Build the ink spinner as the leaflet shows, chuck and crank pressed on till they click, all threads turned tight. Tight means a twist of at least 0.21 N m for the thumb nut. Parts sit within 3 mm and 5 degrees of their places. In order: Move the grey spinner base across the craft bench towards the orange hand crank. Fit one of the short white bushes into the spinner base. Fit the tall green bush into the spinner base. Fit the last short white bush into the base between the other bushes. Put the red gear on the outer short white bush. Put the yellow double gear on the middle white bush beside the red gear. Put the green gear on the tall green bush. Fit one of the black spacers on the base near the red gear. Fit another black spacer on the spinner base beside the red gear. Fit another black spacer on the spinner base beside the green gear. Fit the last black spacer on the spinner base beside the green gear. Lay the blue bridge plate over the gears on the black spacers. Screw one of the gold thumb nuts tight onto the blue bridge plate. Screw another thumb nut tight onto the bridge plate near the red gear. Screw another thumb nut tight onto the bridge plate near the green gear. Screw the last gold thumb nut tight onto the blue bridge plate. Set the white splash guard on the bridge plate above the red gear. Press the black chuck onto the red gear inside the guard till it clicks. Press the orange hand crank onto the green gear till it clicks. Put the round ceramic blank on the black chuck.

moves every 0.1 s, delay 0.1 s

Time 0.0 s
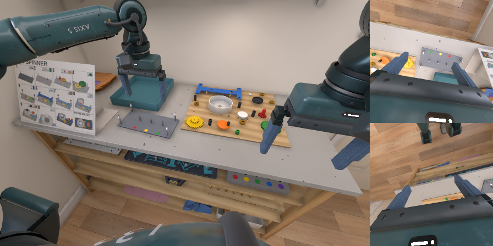C542 R549563295500600499404500527110e616519262 L466572359500600500404500527110e404526318 E516542

hold
R500503500 L500503500
R500510500e500509500 L500510500e500509500
R500518500e500518500 L500518500e500518500
R500523500e500523500 L500524500e500523500
R500523500e500523500 L500523500e500523500
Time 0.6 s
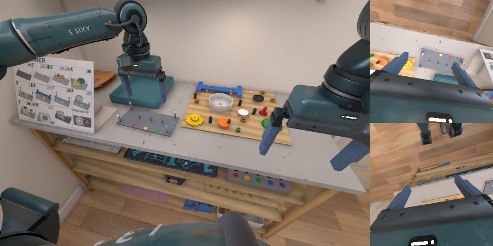C542 R549563287500600499403500526110e616519256 L466572351500600500403500526110e404526309 E516542

R500519500e500521500 L500519500e500521500
R500511500e500513500 L500511500e500514500
L500503500
hold
hold
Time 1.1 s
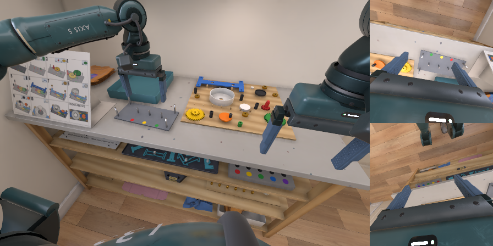C542 R552560292500600499404500527110e618516259 L468568356500600500404500527110e407523315 E516542

hold
R501501502 L499501498
R507504510500503500500 L496502487
R515508520500507500500 L491503473
R522513532500510500500 L485505459
R527516540500512500460 L481507449
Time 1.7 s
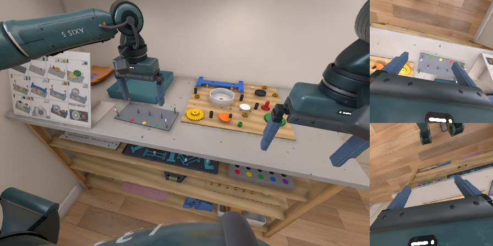C542 R555561296499600499405500531110e619518259 L467569351500600500404500527110e403524313 E516542

R530518545500514499460 L480508443
R532519546501514499460e498508507 L480508441e469507469
R532519546501514499460 L480510443
R532518546501514500460 L481514447
R531518547501514500460 L486518462
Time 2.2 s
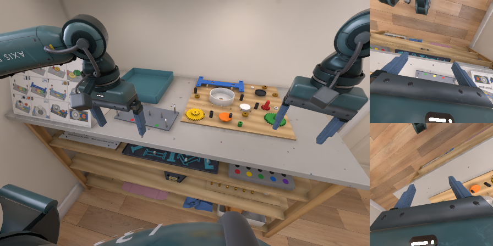C542 R572571321500600499417500555075e618524264 L456574319500600501404500527110e384530295 E516542

R531518547501514499460 L492520477
R531518547501514499464 L497514490
R531519546501514500500 L499506497
R529521544501513500500
R526524540501512499500
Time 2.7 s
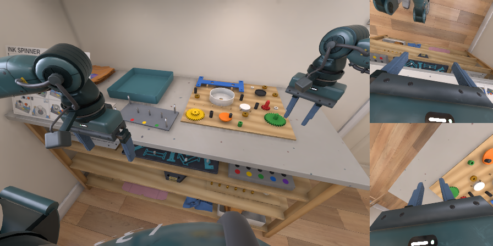C542 R586580343499600499431500573034e612529273 L453580311500600500404500527110e381533291 E516542

R518525529501509499500
R510522517501505500500
R504513508
R501505503
R499500501501500499500
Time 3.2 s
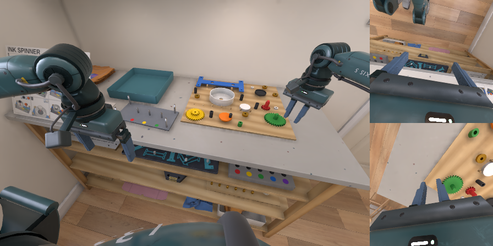C542 R595591355499600499442500581025e603535281 L453580311500600500404500527110e381533291 E516542

R499500500
hold
hold
B500503507
B501508518
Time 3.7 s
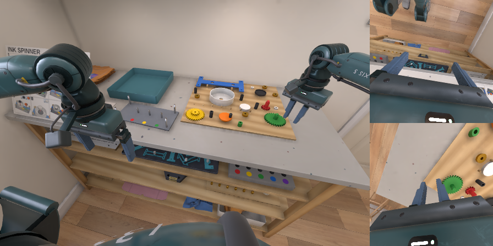C542 R595591355500600500442500581025e603535281 L453580311500600500404500527110e381533291 E516542

B501513532
B501519545
B501523556
B501527565
B501530571
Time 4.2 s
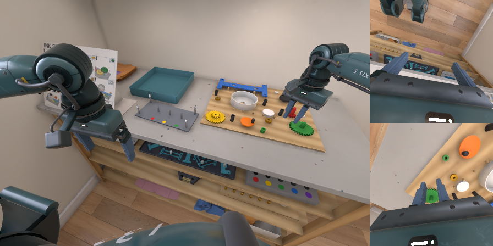C542 R591592358500600500440500580025e601535284 L450581310500600500403500525110e378533289 E516542

B501532576
B500533578
B500533578
B500531575
B501529570
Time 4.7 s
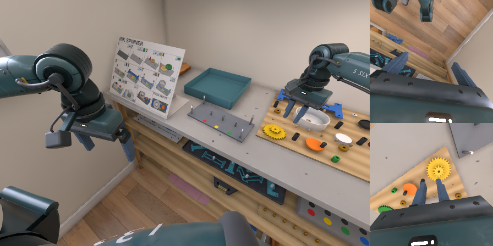C542 R584592361500600500438500578025e594535290 L445581309500600500402500522110e371533282 E516542

B501526562
B501522553
B501517542
B501512530
B500506516
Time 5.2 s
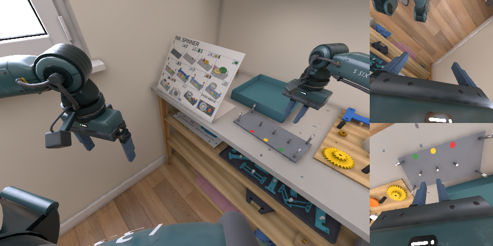C542 R591593357500600500440500580025e600537284 L450582310500600500403500525110e377535288 E516542

hold
hold
hold
hold
hold
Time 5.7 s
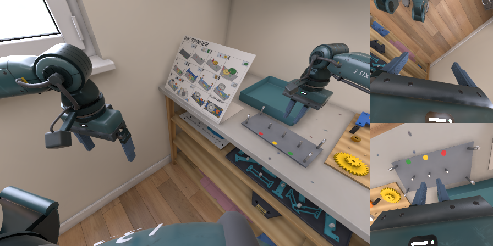C542 R593592352500600500443500582025e601536277 L451581308500600500404500528110e379534290 E516542

hold
hold
E492500
E470500
E437500
E402500
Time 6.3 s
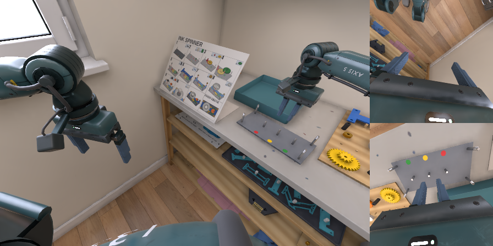C542 R589592355500600500440500580025e600536281 L449581307500600500403500525110e377534286 E512542

E376500
E364499
E369499
E389499
E422500
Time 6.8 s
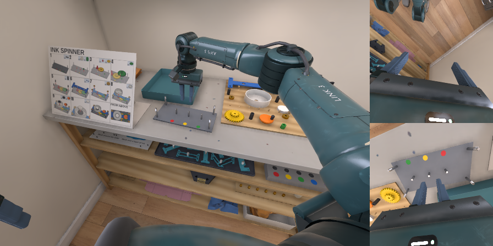C542 R502591386500600500405500532025e552535331 L413580267500600500406500465110e366533209 E476542

hold
hold
hold
hold
hold
hold
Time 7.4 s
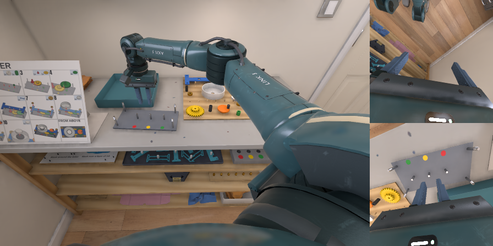C542 R459592380500600500400500505025e523535340 L406581241500600500419500441110e376534172 E464542

hold
R503511501
R505523501
R506531501
R504532501499501500500
R503531501
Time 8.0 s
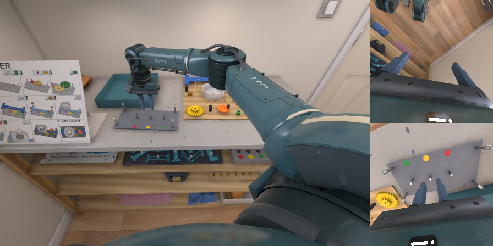C542 R461601380500600500400500505025e524539341 L406581241500600500419500441110e376534172 E464542

R501527501500500500500
R500521500
R500515500
R500508500
hold
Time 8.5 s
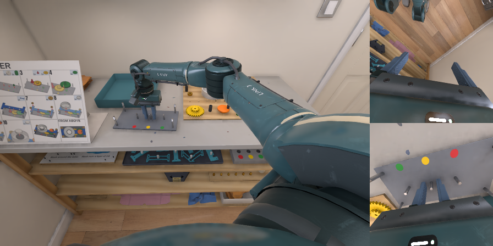C542 R461613380500600500400500506025e524545340 L406581241500600500419500441110e376534172 E464542

hold
R500500500500500500474
hold
hold
hold
hold
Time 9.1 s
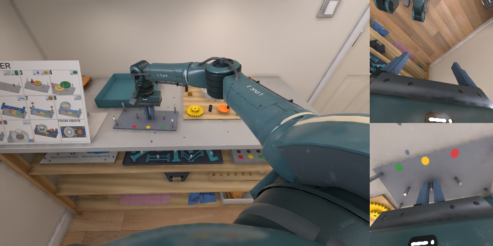C542 R461613380500600500400500506008e524546340 L406581241500600500419500441110e376534172 E464542

hold
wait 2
R502486499
R507474497
R523466494
R537466490501499502500
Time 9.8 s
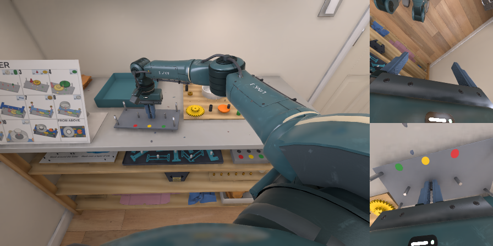C542 R466607378501600499400501506007e530542341 L406581240500600500419500441110e377533172 E464542

R549473487
R551482486500498501500
R551487485
R551491485500498501500
R552491486
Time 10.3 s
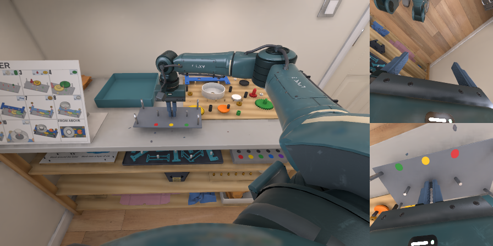C542 R489603371501600499400501503007e554539341 L406581241500600500419500441110e376533172 E464542

R552492485501498502500
R551491485
R551491485500498501500
R551493486
R548498487501499501500
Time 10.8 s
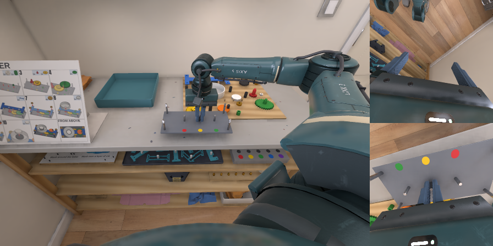C542 R517603364501600499400501499007e581540332 L406581241500600500419500441110e376533172 E464542

R536507490501499501500
R522514493
R508510497
R502500499
hold
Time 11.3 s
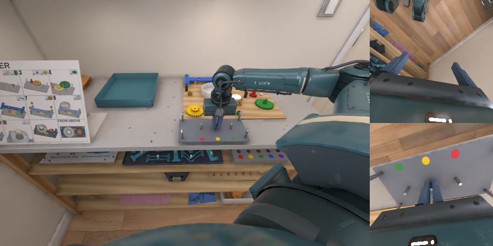C542 R530610360501600500400501499007e594542323 L406581241500600500419500441110e376533172 E464542

hold
R499493499500500502500
hold
hold
hold
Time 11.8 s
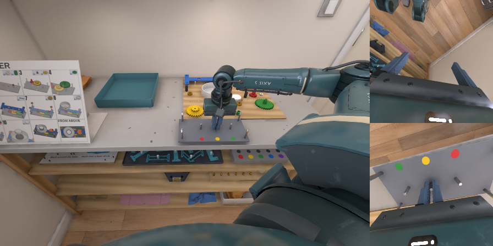C542 R530610360500600500400500499007e594542322 L406581241500600500419500441110e376533172 E464542

hold
R499493499
R499492499
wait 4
R499496499500499502500
R500498499500498502500
R500499499
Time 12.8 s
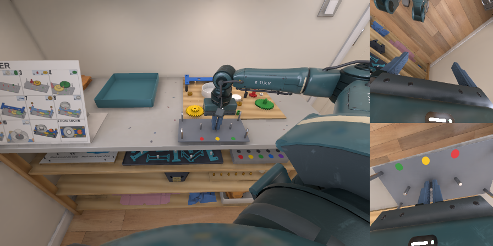C542 R530610360499600500400499498007e594542322 L406581241500600500419500441110e376533172 E464542

R500498500
R499498499
R499498499
R499498499
R500497499
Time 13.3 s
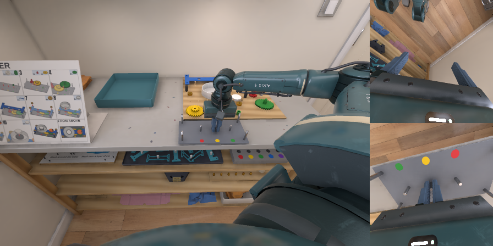C542 R530612360499600499400499497007e594542323 L406581241500600500419500441110e376533172 E464542

R500499499
R500501499
R500503499
R500504499
R500494500
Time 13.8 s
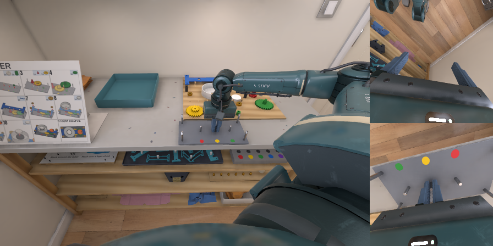C542 R530613360499600499400499497007e594542323 L406581241500600500419500441110e376534172 E464542

hold
hold
hold
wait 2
R500493499
hold
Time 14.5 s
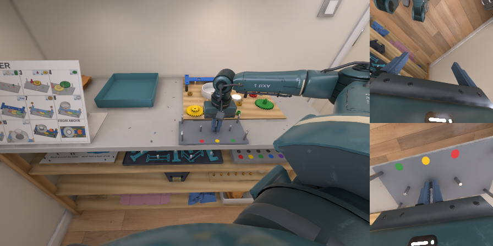C542 R530612360499600499400499497007e594542322 L406581241500600500419500441110e376533172 E464542

hold
hold
R499493500500500501516
R499499500500500500500
hold
hold
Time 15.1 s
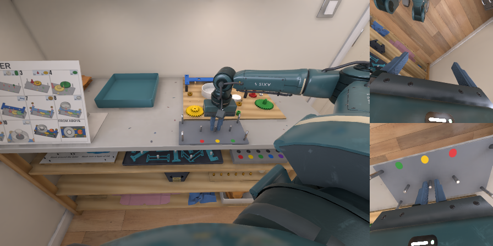C542 R530611360499600500400499497021e594542323 L406581241500600500419500441110e376533172 E464542

R501502499
hold
hold
hold
hold
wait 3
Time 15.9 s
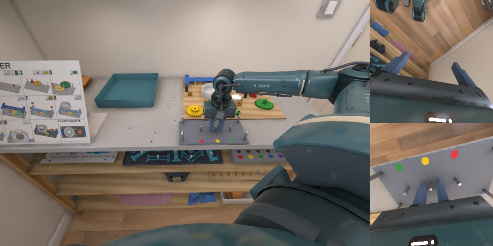C542 R530612360499600499400499497023e594542323 L406581241500600500419500441110e376534172 E464542

R500501501
hold
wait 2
R500487500
R503474501
R517467507501503500500
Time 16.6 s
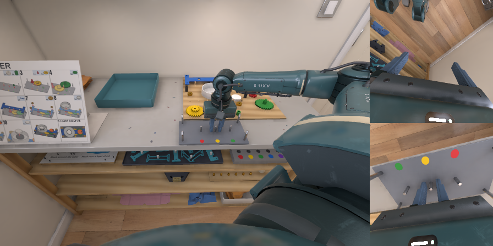C542 R530609360499600500400499497023e595542322 L406581241500600500419500441110e376534172 E464542

R533469514502507499504
R546478520502509499500
R552489522502511498500
R555496524503511498500
R555499524503511498500
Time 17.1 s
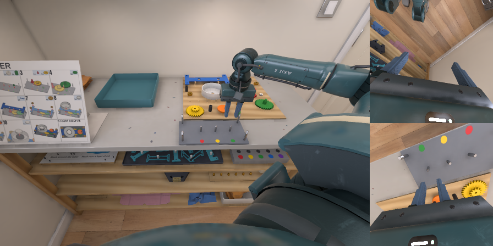C542 R548598368501600502400501509027e602541315 L406581241500600500419500441110e376534172 E464542

R555500524503511499500
R555500524503511499500
R555500524503511499500
R555500524503511498500
R555500524504511498500
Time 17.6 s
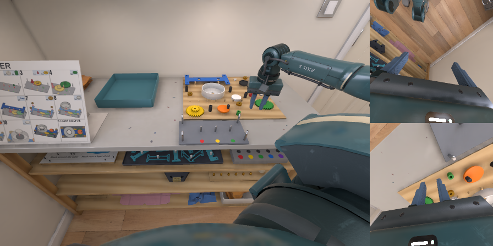C542 R577598381503600507404501529027e606541309 L406581241500600500419500441110e376534172 E464542

R555499524504511499500
R554499523504511499500
R550500523503511499500
R540500519503509499500
R528500514503506499500
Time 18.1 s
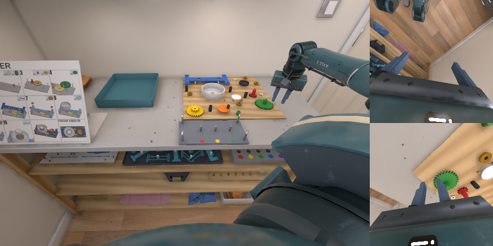C542 R605598393507599512412501548027e604541311 L406581241500600500419500441110e376534172 E464542

R515500507
R505500502
R500500501500500500500
hold
hold
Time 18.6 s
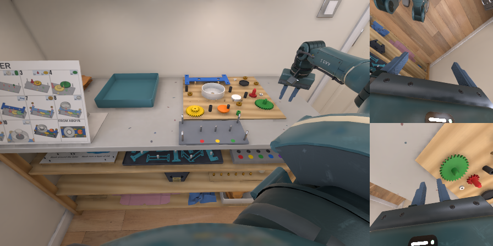C542 R613598396508599514415500552027e602541314 L406581241500600500419500441110e376534172 E464542

hold
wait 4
B500499501
B498497503
B496494506
R500500500 B494491509
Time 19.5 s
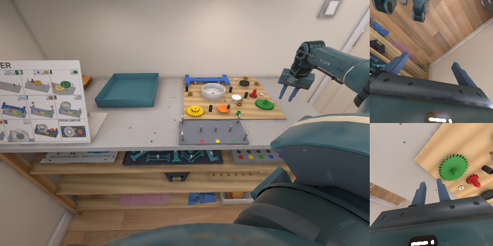C542 R613598397508599514414500552027e603541315 L407581240500600500419500441110e378533172 E464542

B492488513
B490484516
B488481519
B486478522
B484475525
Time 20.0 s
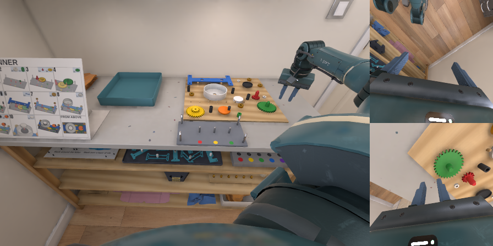C541 R615597394508599514414500552027e604541311 L409580237500600500419500441110e378533169 E464542

B483473527
B481470529
B480468532
B479466534
B478464536
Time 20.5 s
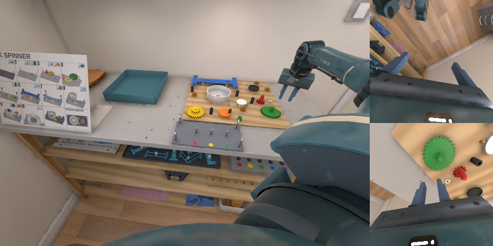C542 R610593401508599514415500552027e599536318 L404576245500600500419500441110e372528178 E464542

B477462538
B476461539
B476460540
B475459541
B475459541
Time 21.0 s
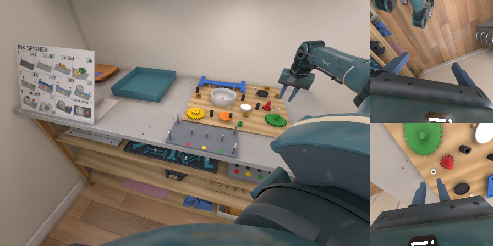C541 R615598402508599514413500550027e606542320 L412581241500600500421500439110e384534172 E464542

B474458542
B474458542
B475458542
B475459541
B475460540
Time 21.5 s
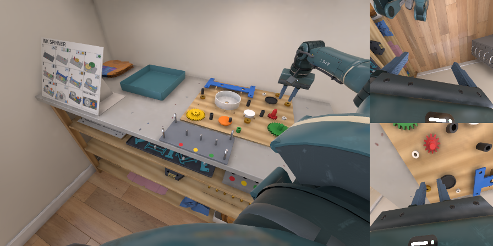C542 R612596403508599514413500549027e604539321 L411579240500600500421500438110e384532170 E464542

B476461539
B477462538
B478463537
B478465535
R500500500 B480467533
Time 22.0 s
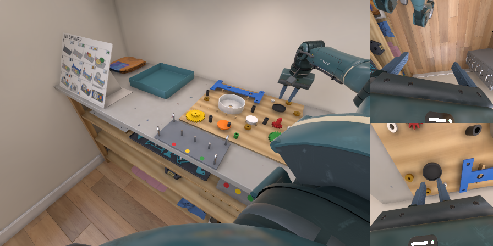C543 R615599397508599514413500550027e607542314 L413582235500600500421500439110e385535166 E464542

B481470530
B483472528
B484475525
B485477523
B487480520
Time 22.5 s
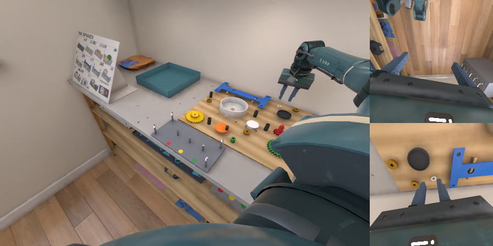C543 R612596398508599514414500552027e601540316 L406579241500600500420500441110e376532173 E464542

B489483517
B491486514
B493490511
B495493508
B498496504
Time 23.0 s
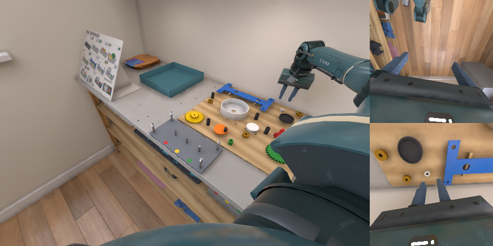C542 R613601402508599514414500551027e603545320 L408584243500600500420500440110e379537174 E464542

hold
hold
hold
hold
hold
R502509498497504502500
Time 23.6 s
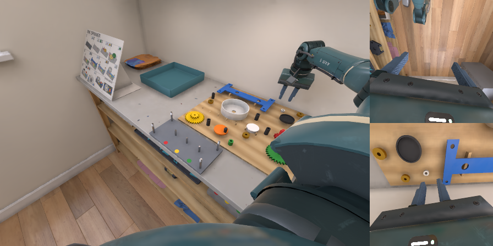C542 R613601402508599514414500551027e603545320 L408584243500600500420500440110e379537175 E464542

R504519496495508504500
R505527496493510506500
R506529495492511506500
R504526496494509504500
R502520498497505502500
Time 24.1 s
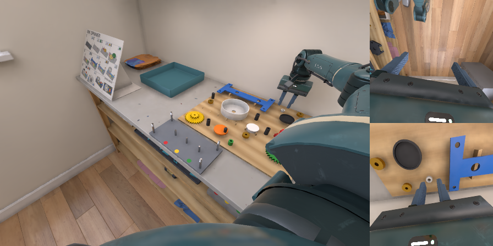C542 R615611400502600503422499562027e597547326 L408584243500600500420500440110e379537175 E464542

R501511499
R501504500
hold
R500500500499500500472
hold
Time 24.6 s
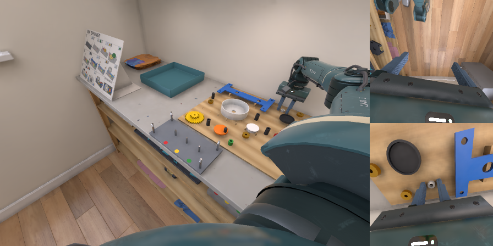C542 R616617400500600501425500566027e594549329 L408584243500600500420500440110e379537175 E464542

R500500500500500500500
hold
hold
hold
R498486500
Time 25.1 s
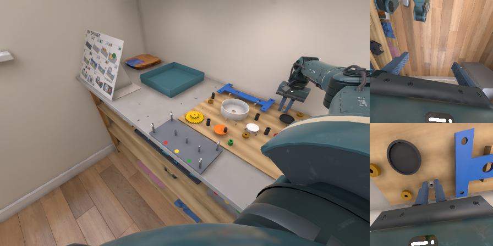C542 R615617400500600500425500566016e594549329 L408584243500600500420500440110e379537175 E464542

R495473499
R481464494
R466466489
R453475485
R445487483
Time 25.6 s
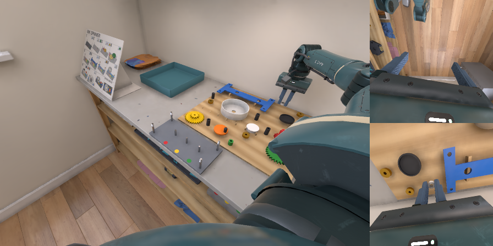C542 R608604397500600501424500566016e600545322 L408584243500600500420500440110e379537175 E464542

R441495482
R440499482
R440501482
R440502482
R440501482
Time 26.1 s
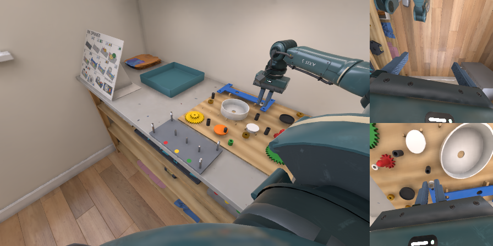C542 R578600388501600501425500566016e605544318 L408584243500600500420500440110e379537175 E464542

R440501481
R441501481
R441501482
R441500482e481501521
R441500482e477500522
